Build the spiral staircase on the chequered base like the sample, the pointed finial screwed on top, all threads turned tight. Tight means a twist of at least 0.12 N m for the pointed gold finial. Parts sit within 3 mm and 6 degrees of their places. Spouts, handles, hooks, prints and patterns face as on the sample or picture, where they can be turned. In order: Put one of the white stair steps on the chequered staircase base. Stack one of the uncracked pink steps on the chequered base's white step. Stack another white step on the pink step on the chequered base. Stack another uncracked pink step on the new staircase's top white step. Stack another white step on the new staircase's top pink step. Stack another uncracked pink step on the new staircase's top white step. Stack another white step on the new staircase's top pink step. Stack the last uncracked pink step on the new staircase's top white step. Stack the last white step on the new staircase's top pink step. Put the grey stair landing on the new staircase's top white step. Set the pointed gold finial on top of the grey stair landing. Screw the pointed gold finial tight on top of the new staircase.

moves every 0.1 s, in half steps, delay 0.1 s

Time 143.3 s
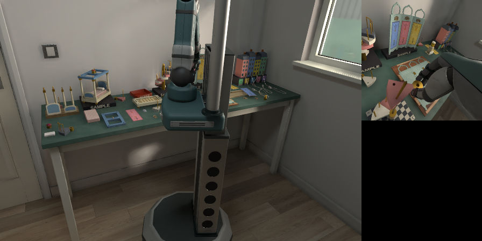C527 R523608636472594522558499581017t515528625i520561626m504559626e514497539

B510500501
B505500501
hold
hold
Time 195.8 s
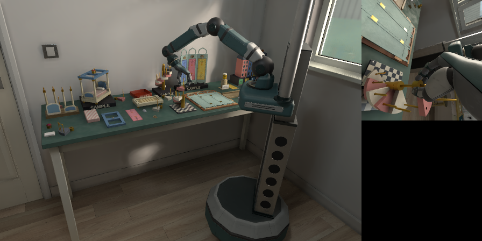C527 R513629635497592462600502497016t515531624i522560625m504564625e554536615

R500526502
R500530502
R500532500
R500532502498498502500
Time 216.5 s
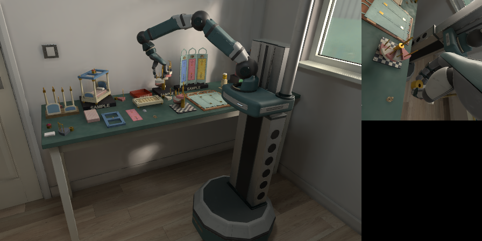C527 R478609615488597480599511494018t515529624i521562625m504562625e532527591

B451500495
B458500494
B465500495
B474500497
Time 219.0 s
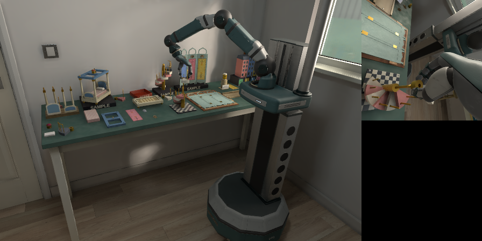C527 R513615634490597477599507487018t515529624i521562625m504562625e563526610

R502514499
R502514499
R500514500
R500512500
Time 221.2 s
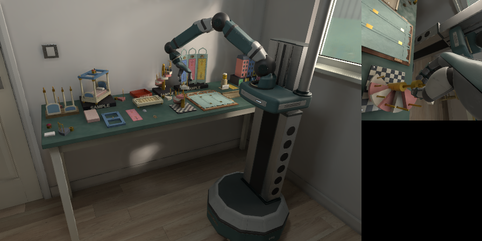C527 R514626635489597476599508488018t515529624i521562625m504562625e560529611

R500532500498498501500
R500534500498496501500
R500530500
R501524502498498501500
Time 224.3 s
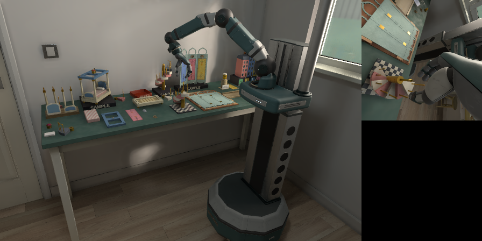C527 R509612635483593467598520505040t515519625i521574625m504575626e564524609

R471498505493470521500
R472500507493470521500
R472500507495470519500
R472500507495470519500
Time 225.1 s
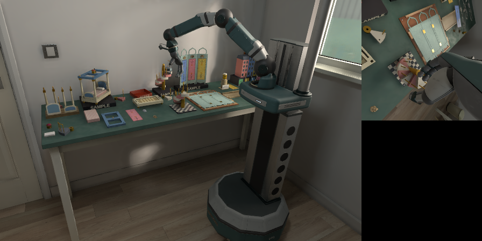C527 R496611637478583449575548545040t515519625i521574625m504575626e564524609

R475500507499468518500
R475498507500468516500
R475498507500468516500
R476498509503468516500
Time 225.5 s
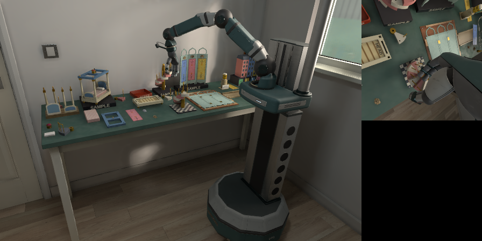C527 R491610638481580443555557561040t515519625i521574625m504575626e563525610

R478498508503468516500
R478498508504466515500
R478498508504466515500
R476498509506468513500
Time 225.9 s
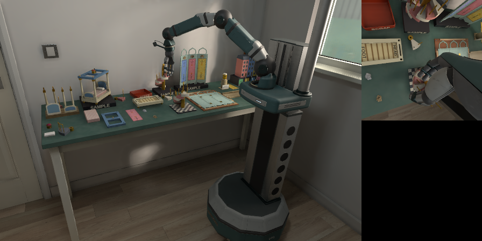C527 R486610640487579440531561573040t515519625i521574625m504575626e563526610

R479498509506468513500
R479500509506468513500
R479498509508468514500
R479498509508466514500
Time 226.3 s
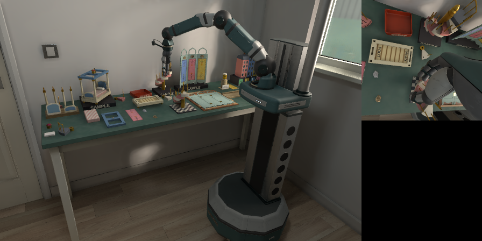C527 R481610642494580441505560580040t515519625i521574625m504575626e562527610

R479498509510466512500
R479498512509468511500
R479496512510468510500
R480496511512468511500
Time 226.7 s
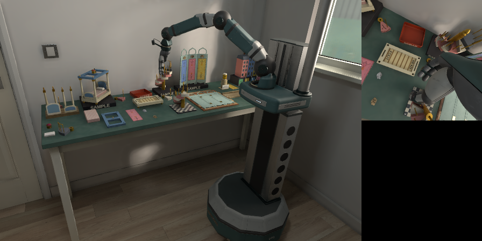C527 R476609644502584446479553582040t515519625i521574625m504575626e562527611

R480496511512468511500
R482498512513468510500
R480498513515466509500
R480498513515468509500
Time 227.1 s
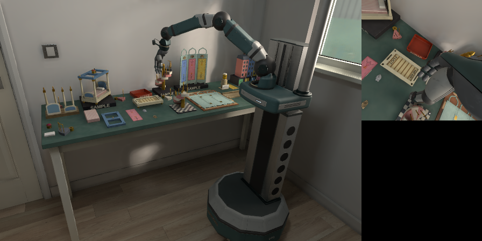C527 R472609647508589455455543578040t515519625i521574625m504575626e561528611

R480498513515468509500
R481498515518468509500
R481498515518470509500
R481496515516470507500
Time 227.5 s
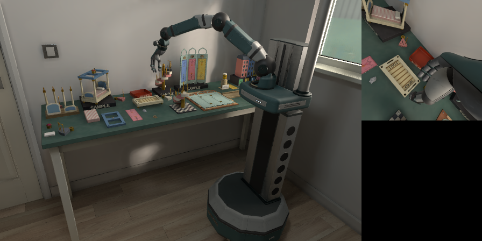C527 R468609651512594469433531568040t515519625i521574625m504575626e560529611

R481496515518470506500
R481498515518472506500
R484498513515476506500
R488498510514482504500
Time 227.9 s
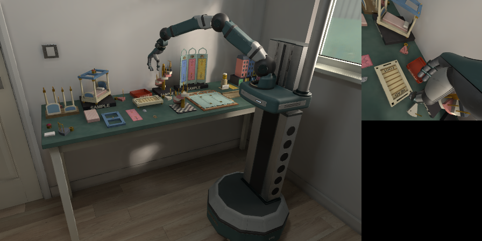C527 R464608655512598484418519554040t515519625i521574625m504575626e560530612

R492500509511486504500
R493500508507490502500
R495500504504494502500
hold
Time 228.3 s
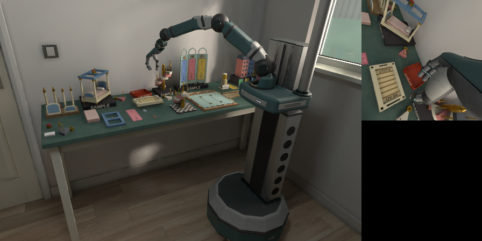C527 R462608658511599494412513546040t515519625i521574625m504575626e559531612

R502500499500500500500
hold
hold
B503500501
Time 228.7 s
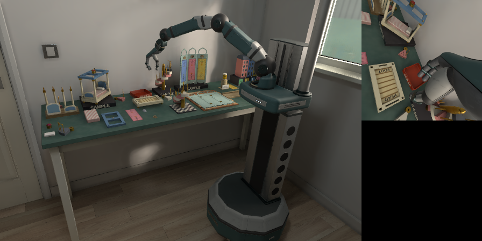C527 R462608658511599495412512545040t515519625i521574625m504575626e559531612

B507500502
B512500504
B517500506
B522500507
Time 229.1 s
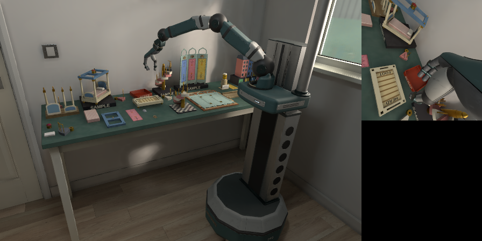C527 R458608655511599495411512545040t515519625i521574625m504575626e557531610

B527500508
B532500510
B536500512
B540501513
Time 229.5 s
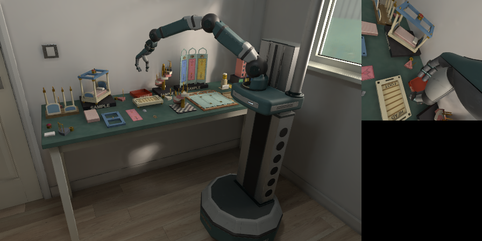C527 R444608645511599495410512542040t515519625i521574625m504575626e546531603

B544501514
B548501513
B552501513
B556501515
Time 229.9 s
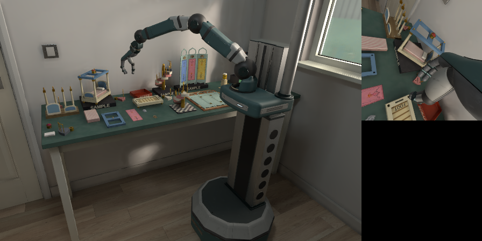C527 R424608628511599495408512538040t515519625i521574625m504575626e528531591

B559501517
B561501518
B563501518
B566501519
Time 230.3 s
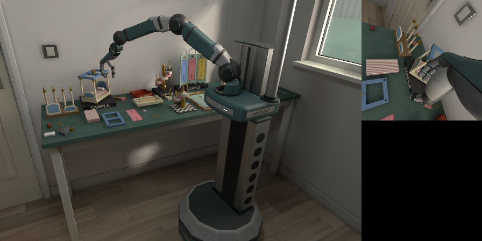C527 R398608605511599496407512533040t515519625i521574625m504575626e504531575

B569501520
R498500497 B571501521
B572502521
B572502522
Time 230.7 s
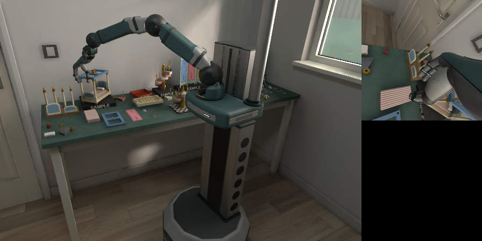C527 R370608577512599497405512527040t515519625i521574625m504575626e478531554

B573501520
B573501520
B574502522
B573502522
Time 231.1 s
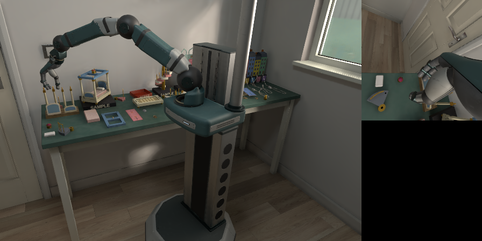C527 R342608545512599497403512521040t515519625i521574625m504575626e452531529

B573501520
B571501519
B570502521
B568502521
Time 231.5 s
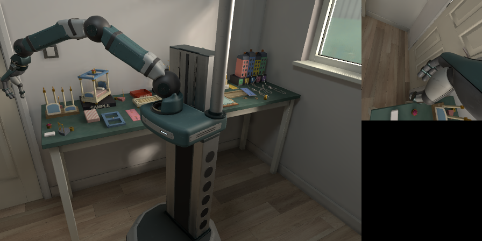C527 R316608512512599498402512515040t515519625i521574625m504575626e427531503

B566501518
R501500502 B564501516
B562501518
B558501518
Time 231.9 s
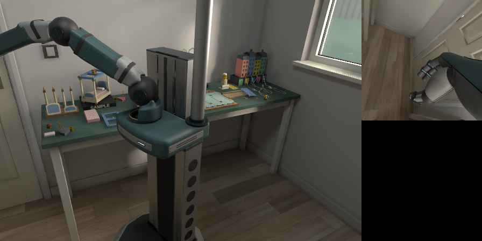C527 R295608481512599499401512509040t515519625i521574625m504575626e406531478

B555501516
B551501515
B548501513
B544501512
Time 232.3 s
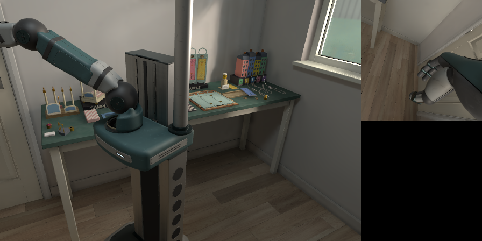C527 R279608454512599500401512504040t515519625i521574625m504575626e389531455

B540501511
B536501510
B531501508
B526501506
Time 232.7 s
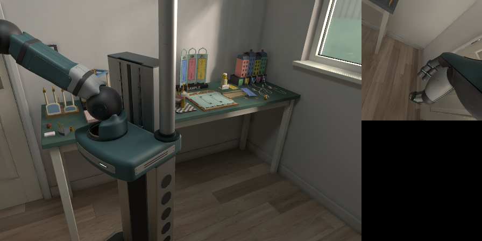C527 R268608433512599500401512500040t515519625i521574625m504575626e378531439

B522500505
B517500504
B512500504
B507500504
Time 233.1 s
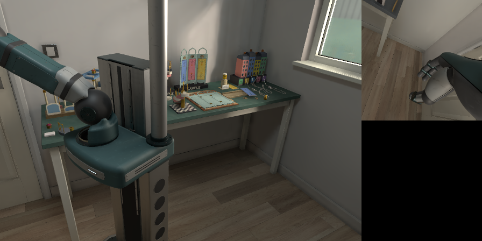C527 R263608424512599500401512499040t515519625i521574625m504575626e372531430

hold
hold
hold
hold
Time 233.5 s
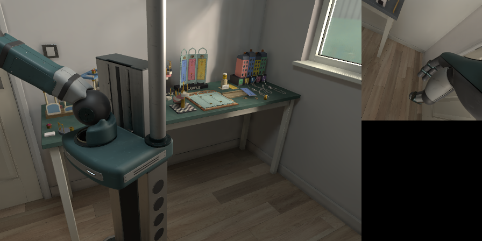C527 R263608423512599500401512499040t515519625i521574625m504575626e371531428

hold
hold
hold
B500500499
B503500496
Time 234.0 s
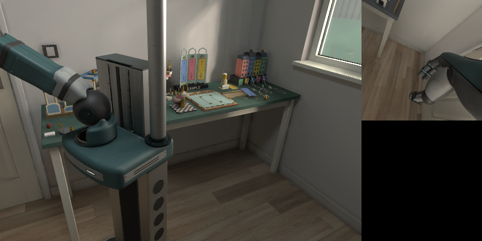C527 R263608422512599500401512498040t515519625i521574625m504575626e371531428

B507500490
B512500483
B516500477
B521499471
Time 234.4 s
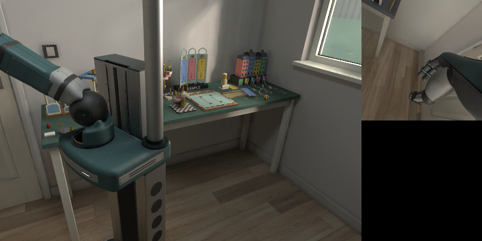C527 R260608426512599500401512502040t515519625i521574625m504575626e369531427

R500500502 B525499465
B529499460
B532499456
R498500501 B536498450
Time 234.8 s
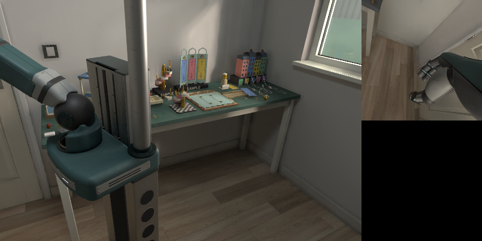C527 R252608438512599499402512513040t515519625i521574625m504575626e361530427

B540498445
B544497441
R500502500 B546497437
R501500502 B549497434
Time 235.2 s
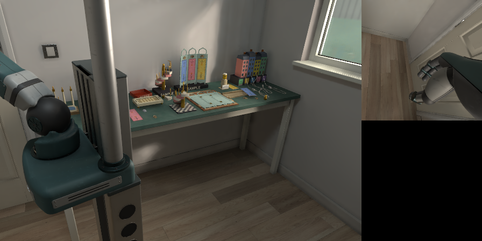C527 R242608459512599497405512530040t515519625i521574625m504575626e348531429

B552496431
B555496427
R498502501 B556496426
B558496423
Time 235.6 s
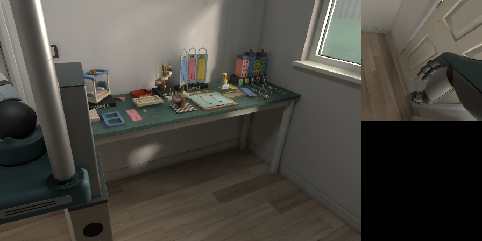C527 R235608486511599494414512549040t515519625i521574625m504575626e332531435

R501500501 B559495420
B560495419
B561495420
B562495419
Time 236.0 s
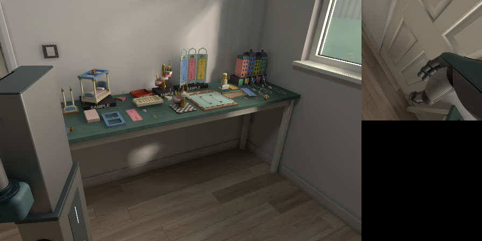C527 R235608519509599492429512569040t515519625i521574625m504575626e316531445

B562495417
B562494417
B562495418
B561495421
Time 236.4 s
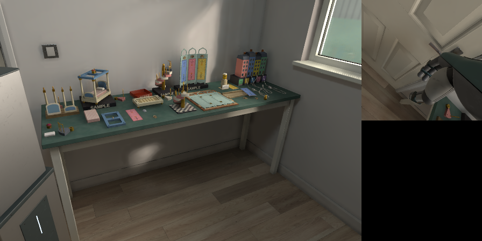C527 R243608553506599490450512585040t515519625i521574625m504575626e302531460

B560495422
B558495422
B556495426
B554495429
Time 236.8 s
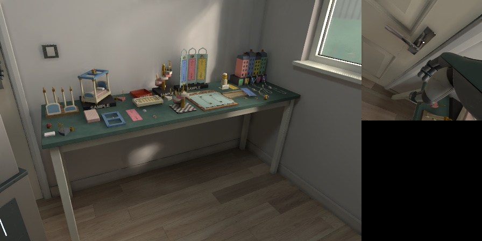C527 R258608581504599488472512595040t515519625i521574625m504575626e293531476

B552496432
B550496436
B547496439
B543496443
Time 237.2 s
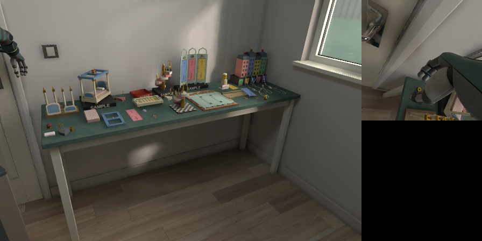C527 R276608603501599488493512599040t515519625i521574625m504575626e288531493

R500500500 B540497449
B537497456
B533498461
B529498466
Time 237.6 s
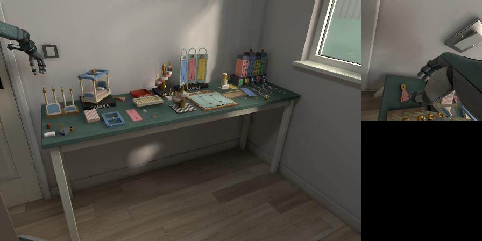C527 R295608616499599488510512599040t515519625i521574625m504575626e287531507

B525498472
R499498498 B521499478
B517499484
R497498499 B512499487
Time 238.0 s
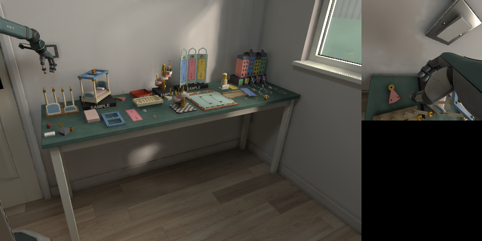C527 R305608623498599488519512597040t515519625i521574625m504575626e288531515

B508499492
B503499496
hold
hold
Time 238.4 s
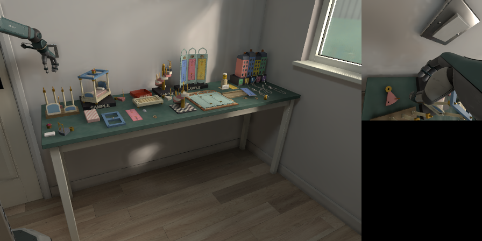C527 R306608625497599488521512597040t515519625i521574625m504575626e287531518

R502500499
hold
hold
hold
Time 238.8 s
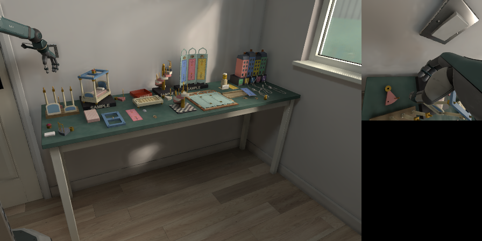C527 R307608624497599488521512597040t515519625i521574625m504575626e287531518

hold
hold
R496516500 B500500500
R492536501500498500500
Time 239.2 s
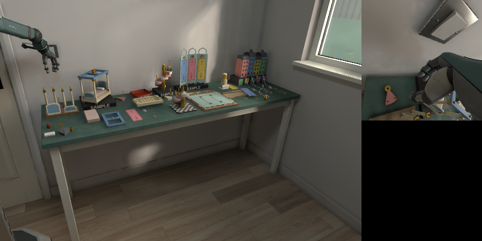C527 R307608624497599488521512597040t515519625i521574625m504575626e288531518

R488552503
R484562503500498500500
R479568503500496500500
R477572504
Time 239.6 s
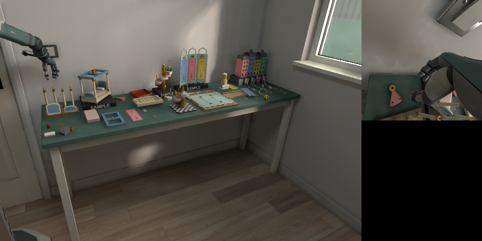C527 R304621625498599488520512597040t515519625i521574625m504575626e287534520

R481566502500498500500
R486556502500498500500
R491542500
R496530500
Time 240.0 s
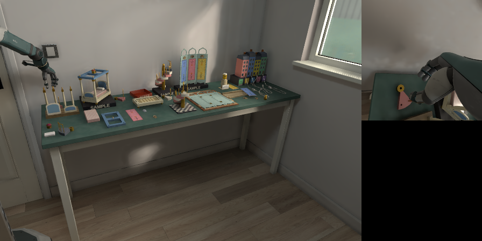C527 R301634625498599488518513598040t515519625i521574625m504575626e286540524

R498516501
hold
hold
R500516500502500499500
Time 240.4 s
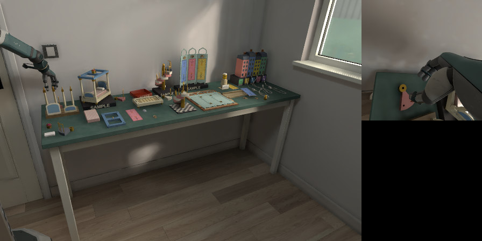C527 R300637625498599488518513598040t515519625i521574625m504575626e286542525

R499532503
R500544504502500499500
R501548506504500498500
R501556506
